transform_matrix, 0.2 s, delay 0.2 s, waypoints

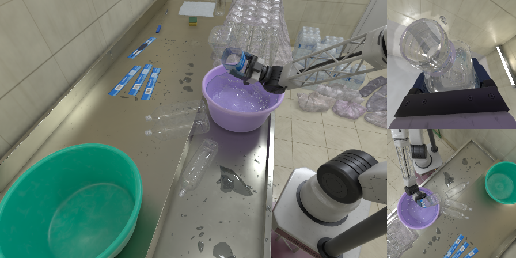R 566 -105 292, 85 40 35, -18 83 -53, 73. Camera 233 644 814, 39 -52 -76, -81 -59 -1
matrix: 0.499 -0.178 0.848 0.566 -0.387 0.830 0.402 -0.105 -0.776 -0.528 0.345 0.292; gripper: 0.073

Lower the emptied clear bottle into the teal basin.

matrix: 0.499 -0.178 0.848 0.566 -0.386 0.831 0.401 -0.105 -0.776 -0.528 0.346 0.292; gripper: 0.070
